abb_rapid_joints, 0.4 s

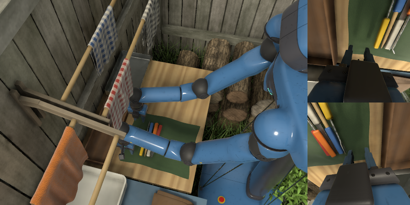R joints -21 43 52 0 -96 -69, 637 -5 51, -1 0 -100, 100 0 -1, 36. L joints -3 36 67 0 -103 -87, 637 186 51, -1 0 -100, -100 0 1, 37. Torso joints 654. Base. Camera 289 687 1423, 19 -50 -85, -96 -28 -5
T_ROB_R: MoveAbsJ [-20.7,43.5,52.2,0.1,-95.9,-69.2], vmax, fine, tool0;
T_ROB_R: g_MoveTo 35.8;
T_ROB_L: MoveAbsJ [-3.0,35.5,66.6,-0.1,-102.5,-86.7], vmax, fine, tool0;
T_ROB_L: g_MoveTo 36.8;
Set_torso [653.7];
Set_base [0.0,0.0,0.0];

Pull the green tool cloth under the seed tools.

T_ROB_R: MoveAbsJ [-20.2,45.2,45.9,0.1,-91.2,-69.6], vmax, fine, tool0;
T_ROB_L: MoveAbsJ [-4.0,36.7,61.4,0.0,-98.2,-85.7], vmax, fine, tool0;
Set_base [0.0,0.1,0.0];
